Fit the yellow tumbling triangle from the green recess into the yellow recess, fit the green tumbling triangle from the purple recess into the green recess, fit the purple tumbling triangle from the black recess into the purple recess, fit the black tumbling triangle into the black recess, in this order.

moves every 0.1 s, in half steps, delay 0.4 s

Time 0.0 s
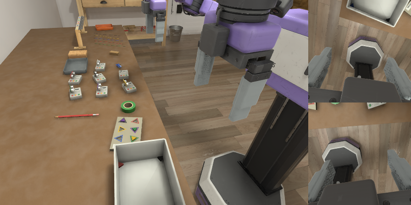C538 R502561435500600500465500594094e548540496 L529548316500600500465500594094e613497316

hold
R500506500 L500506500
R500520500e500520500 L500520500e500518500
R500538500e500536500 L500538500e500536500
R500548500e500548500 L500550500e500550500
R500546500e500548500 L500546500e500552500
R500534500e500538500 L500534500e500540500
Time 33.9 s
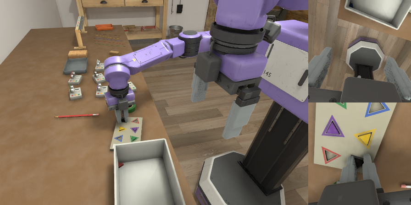C538 R473627384500600500409500458015e538568437 L529558316500600500465500594094e613507316

R500500500500500500509
hold
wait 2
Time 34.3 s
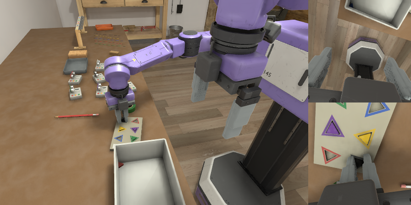C538 R473627384500600500409500458015e538568437 L529558316500600500465500594094e613507316

R502492500
R502482500
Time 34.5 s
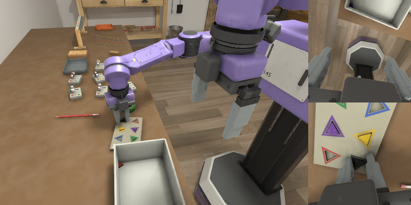C538 R473627384500600500409500458024e538568437 L529558316500600500465500594094e613507316

R502464500
R502448502
R502422502
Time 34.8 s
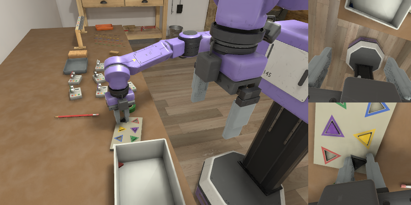C538 R473627384500600500409500458024e538568437 L529558316500600500465500594094e613507316

R504404503
R506392501
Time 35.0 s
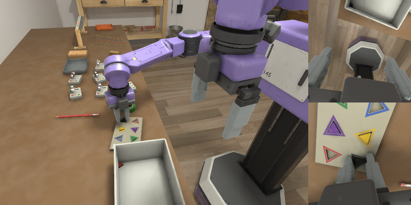C538 R473624384500600500409500458024e538567438 L529558316500600500465500594094e613507316

R506398501500500500536
R506420501
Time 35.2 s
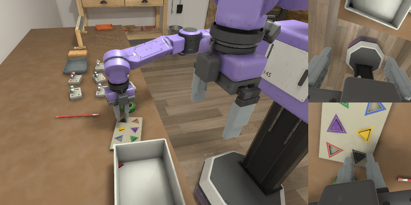C538 R473618385500600500409500458024e537564439 L529558316500600500465500594094e613507316

R504446501
R502474502
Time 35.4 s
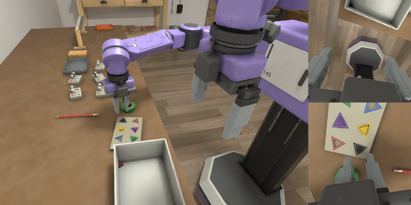C538 R473608385500600500409500458024e537559439 L529558316500600500465500594094e613507316

R500490502
hold
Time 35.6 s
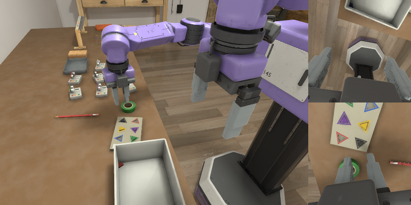C538 R474600385500600500409499458057e538555439 L529558316500600500465500594094e613507316

hold
hold
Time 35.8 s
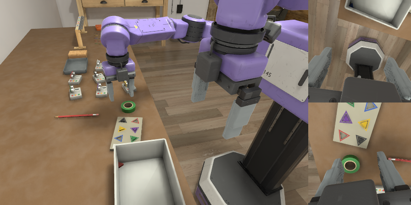C538 R474597385500600500409500458060e538553438 L529558316500600500465500594094e613507316

hold
hold
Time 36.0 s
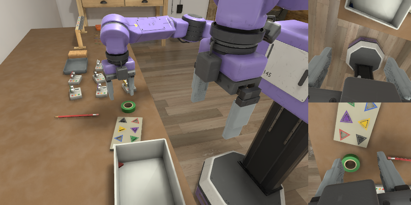C538 R474597385500600500409500458060e538553438 L529558316500600500465500594094e613507316

hold
hold
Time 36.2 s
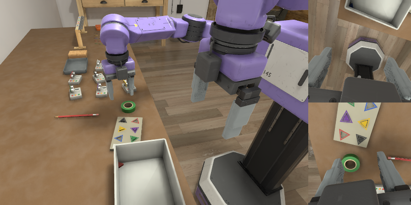C538 R474597385500600500409500458060e538553438 L529558316500600500465500594094e613507316

hold
hold
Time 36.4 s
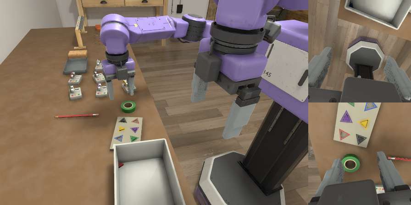C538 R474597385500600500409500458060e538553438 L529558316500600500465500594094e613507316

hold
hold
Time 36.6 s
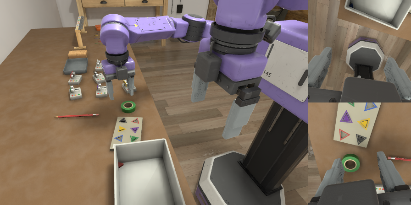C538 R474597385500600500409500458060e538553438 L529558316500600500465500594094e613507316

done
